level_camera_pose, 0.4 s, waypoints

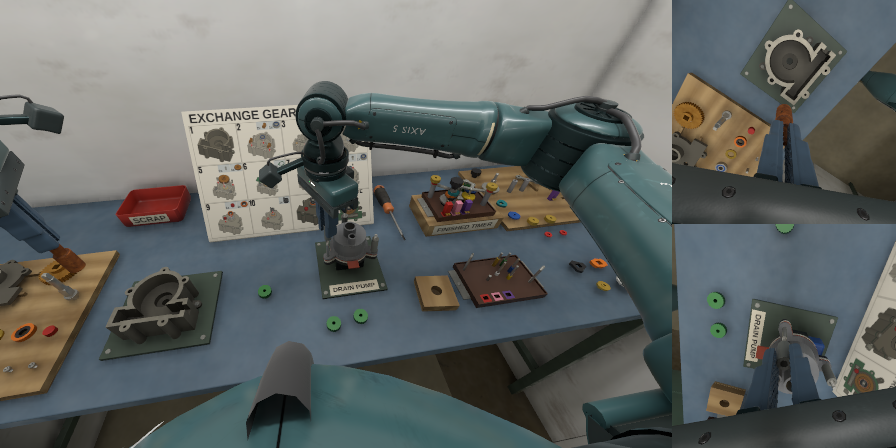R -16 345 341, 0 100 -1, -56 1 83, 13. L -378 252 228, 0 100 1, 55 1 -84, 5. Base. Head -9 45. Camera 1353, 0 70 71, 100 0 0
R496586335500600499444501583013 L405563307500600501555501416005 B500500500 E500500

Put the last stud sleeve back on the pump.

R496589335500600499444501583000 L405563307500600501555500416000 E499500
